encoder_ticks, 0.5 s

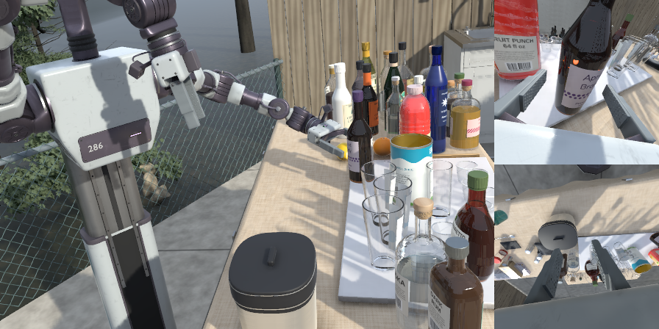R joints 138 4 -99 97 -68 36 139, 444 70 418, 16 14 -98, -78 62 -4, 52. L joints 115 139 -132 86 -7 34 56, 248 678 117, 96 10 -26, 10 -99 0, 104. Torso joints 863. Camera 1226 -317 678, -78 49 -39, 57 81 -13
3613,2092,916,3153,1275,2460,3629,52,3362,3633,551,3030,1964,2438,2684,104,863

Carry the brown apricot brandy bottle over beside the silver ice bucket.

3614,2092,917,3154,1275,2460,3630,52,3418,3590,520,3017,1959,2389,2688,104,863
